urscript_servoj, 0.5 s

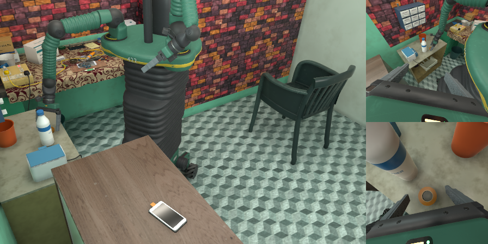R joints 32 85 -7 85 109 25 30, 483 -422 30, 40 9 -91, 21 -98 -1, 110. L joints 33 2 -5 138 50 69 24, 341 178 493, 24 -70 -67, -97 -14 -20, 110. Torso joints 795. Base. Camera 1594 903 1212, -75 -32 -58, -42 91 3
servoj([0.5613, 1.4823, -0.1185, 1.4884, 1.8987, 0.4314, 0.5160]) # right
rq_move(0) # right
servoj([0.5677, 0.0354, -0.0887, 2.4149, 0.8646, 1.2005, 0.4256]) # left
rq_move(0) # left
set_torso([0.795])
set_base([0.000, 0.000, 0.0000])

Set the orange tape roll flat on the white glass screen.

servoj([0.5660, 1.5272, -0.1157, 1.4399, 1.9018, 0.4283, 0.5145]) # right
